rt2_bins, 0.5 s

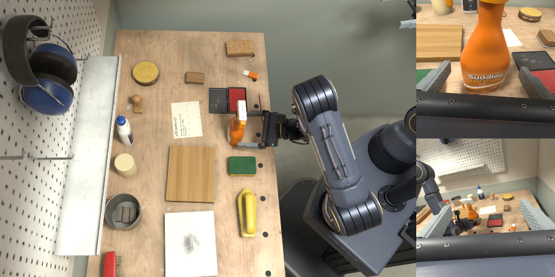R 349 -300 407, 59 80 -7, 79 -60 -14, 110. L 476 155 72, 76 53 -38, 57 -82 0, 110. Camera 223 658 1188, 26 -32 -91, -71 -70 4

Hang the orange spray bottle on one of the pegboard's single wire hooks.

0 128 128 128 128 128 128 0 145 141 119 128 128 128 0
